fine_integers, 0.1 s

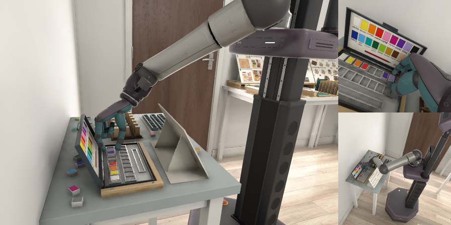R 611 -46 30, 7 25 -97, 97 -25 0, 10, tips 15 29 124, 15 65 125, 6 43 72, -10 40 64, -21 39 58. Base. Camera 774 505 300, -52 -81 -28, -85 53 5
61091,-4579,3028,-23475,-18130,-3116,1046,1487,2863,12440,1535,6500,12507,605,4319,7244,-954,4024,6406,-2140,3895,5764,0,0,0

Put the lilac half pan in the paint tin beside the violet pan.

61064,-4591,3265,-23481,-18126,-3100,1612,1489,2460,12440,1449,6880,12516,601,4320,7302,-961,4038,6409,-2119,3895,5756,0,14,0
